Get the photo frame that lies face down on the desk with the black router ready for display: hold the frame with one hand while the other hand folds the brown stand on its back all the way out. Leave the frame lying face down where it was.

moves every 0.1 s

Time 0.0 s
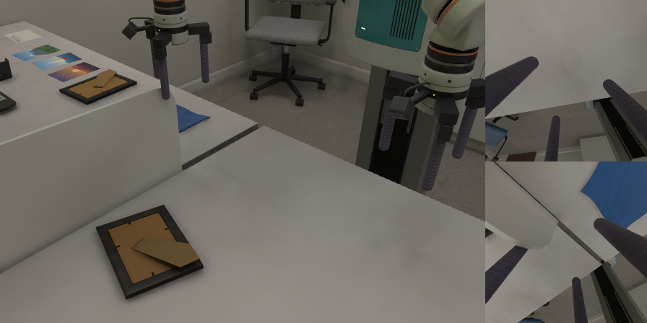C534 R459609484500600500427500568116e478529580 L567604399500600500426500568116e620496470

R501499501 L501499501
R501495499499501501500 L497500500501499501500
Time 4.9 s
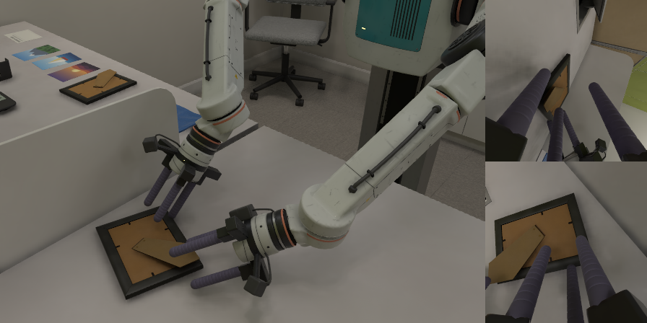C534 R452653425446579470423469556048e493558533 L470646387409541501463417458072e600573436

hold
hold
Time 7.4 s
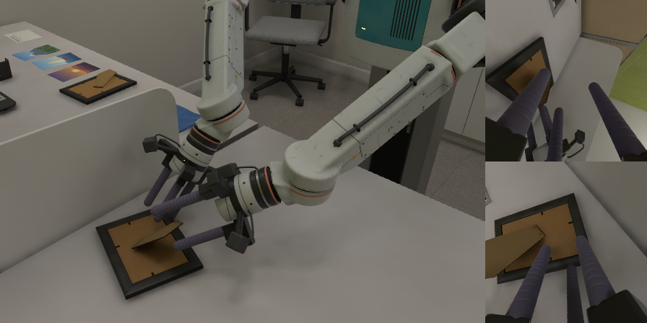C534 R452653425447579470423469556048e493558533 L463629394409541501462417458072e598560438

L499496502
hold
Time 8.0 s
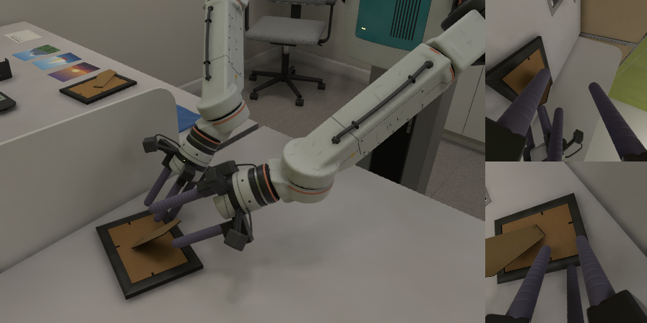C534 R452653425447579470423469556048e493558533 L462628394409541501462417458072e597559439

L505498501
R501503502 L510496501
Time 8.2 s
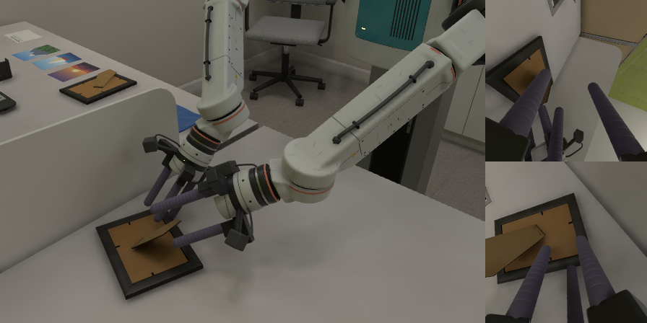C534 R452653425447579470423469556048e493558533 L463628394409541501462417458069e598559438

R503497503 L520491500
R505488506500500500533 L529486500500500500523
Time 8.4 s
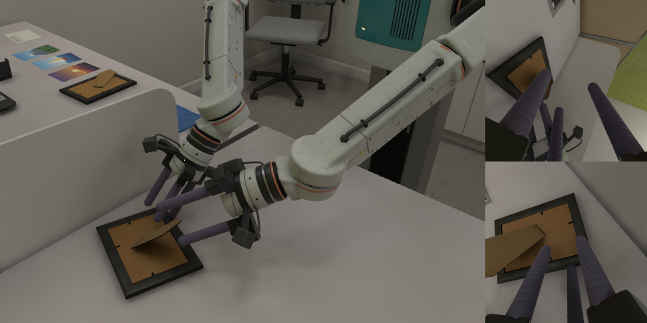C534 R453653425447579470423470556048e493558533 L467627394409541501462417458069e602556436

R508471512 L532479500
R511459517500500500540 L530475502499501500540
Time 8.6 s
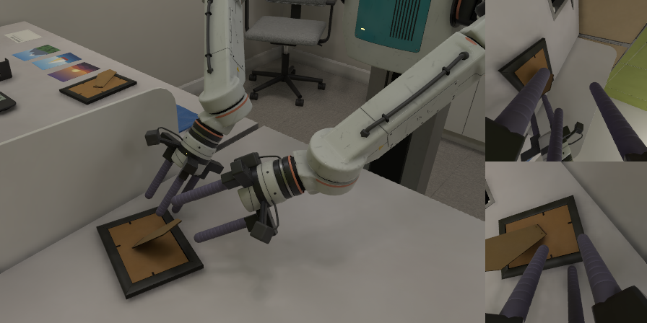C534 R454647427446579470423469556067e492552536 L474623393409541501463417458085e610550434

R511461519500500500540 L525476503499501500526
R508470518500501500528 L520481502500501500507
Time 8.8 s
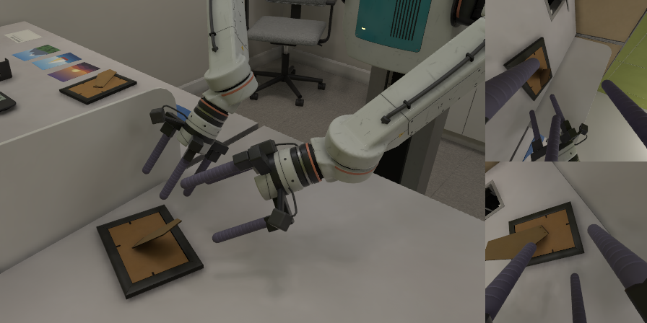C534 R457638431446578469423469556105e491545540 L479617394409540501463417459111e616545433

R505481513 L513488501
R503489507 L506493501
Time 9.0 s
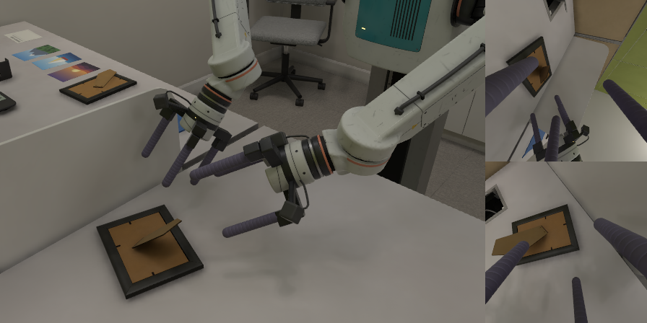C534 R458634434446578469423469556116e491540542 L483614394409540501463417459116e619543432

R501495504 L502497501
L501497501
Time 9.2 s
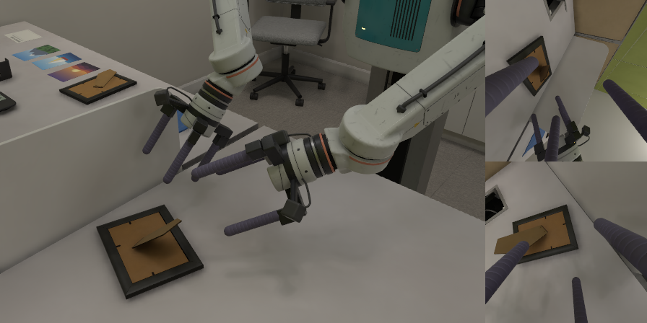C534 R458633435446579470423469556116e491539543 L483614393409541502462417459116e620542433

hold
hold
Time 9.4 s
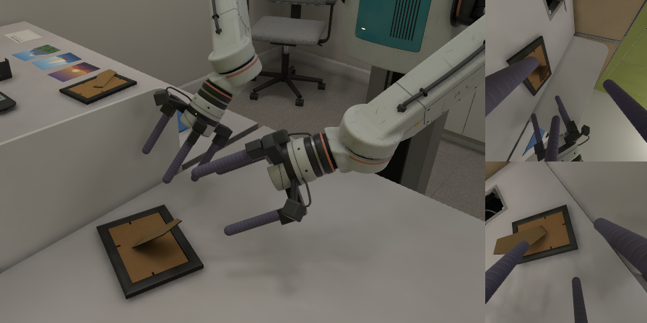C534 R458633435446579470423469556116e491539543 L483614393409541502462417459116e620542433

hold
hold
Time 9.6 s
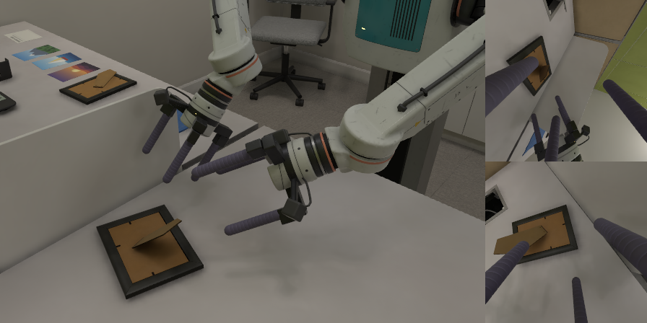C534 R458633435446579470423469556116e491539543 L483614393409541502462417459116e620542433

hold
hold
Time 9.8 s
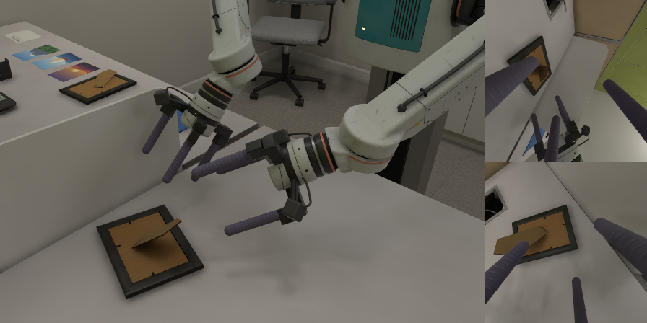C534 R458633435446579470423469556116e491539543 L483614393409541502462417459116e620542433

hold
hold
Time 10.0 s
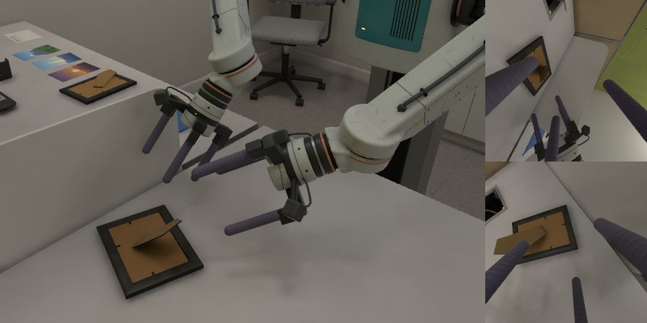C534 R458633435446579470423469556116e491539543 L483614393409541502462417459116e620542433

done
